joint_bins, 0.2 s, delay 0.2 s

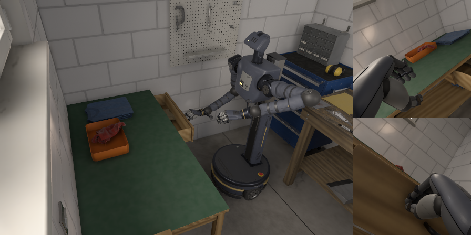R joints -19 12 -7 90 8 25 1, 478 -213 87, 84 11 -53, 52 8 85, 0, tips 15 41 124, 21 50 125, 4 48 124, -12 50 122, -27 53 109. L joints -2 110 -25 144 -30 -25 135, 424 234 369, 40 -37 -84, -84 22 -50, 39, tips 15 -20 124, 21 -73 125, 4 -74 125, -12 -74 122, -27 -76 109. Torso joints 674. Base. Camera 1175 1375 1333, -29 -76 -58, -94 35 1

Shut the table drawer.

143 122 129 111 127 134 125 0 128 127 128 128 128 128 128 128 128 128 128 128 128 128 128 128 128 128 128 128 128 128 103 128 128 128 128 128 128 128 128 128 128 128 128 128 128 128 128 128 128 128
